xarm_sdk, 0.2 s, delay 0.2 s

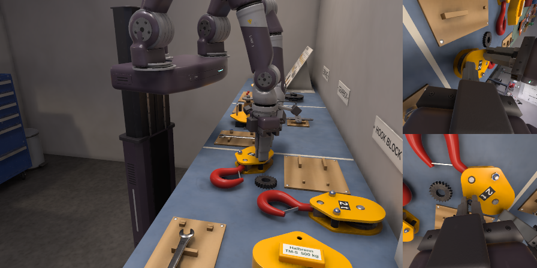R 388 -132 952, 0 0 -100, -69 72 0, 12. L 372 -37 953, 15 -76 -63, -19 -65 74, 0. Base. Camera 636 -892 1301, -48 81 -34, 86 50 -2
right.set_servo_cartesian([388.3, -132.2, 951.9, 179.9, -0.2, -136.0])
right.set_gripper_position(108)
left.set_servo_cartesian([372.3, -36.7, 952.8, 130.5, -14.1, -0.3])
left.set_gripper_position(0)
base.move(0.0, 0.0, 0.0)

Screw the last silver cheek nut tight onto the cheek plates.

right.set_servo_cartesian([388.4, -132.6, 951.1, 180.1, -0.3, -141.9])
right.set_gripper_position(0)
left.set_servo_cartesian([371.8, -36.4, 949.2, 131.1, -14.0, -0.5])
left.set_gripper_position(1)
